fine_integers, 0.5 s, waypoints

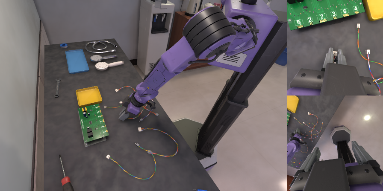R 418 68 1244, 0 0 -100, 0 -100 0, 94. L 432 451 819, 47 16 -87, 32 -95 0, 14. Camera 207 893 1421, 21 -70 -68, -93 -36 8
41829,6830,124351,-31415,-8,4,9400,43244,45138,81855,-29218,-4845,-7735,1375

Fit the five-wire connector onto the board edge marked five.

41840,6831,124344,-31414,-12,6,9400,43111,46054,83579,-28900,-5769,-7649,0
